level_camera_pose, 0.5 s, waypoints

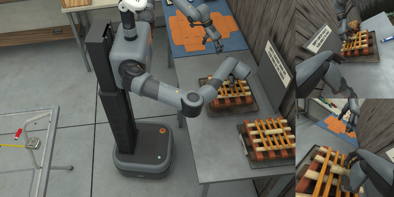R 367 1148 1021, -5 100 -1, 21 1 98, 13, tips 17 25 108, 26 65 109, 6 43 69, -13 41 61. L 291 1096 1267, 0 100 0, -68 0 74, 96, tips 17 13 122, 29 -106 123, 6 -107 124, -13 -40 66. Base. Camera 2100, -7 77 63, 100 9 0
R592787505495600499521501598013t500500500i500500500m500500500r500500500 L573774567500600500432500574096t500500500i500500500m500500500r500500500 B500500500

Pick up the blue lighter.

R592773505495600499521502598016t500499500i500503500m500500505r500499505 Li500501500m500499500
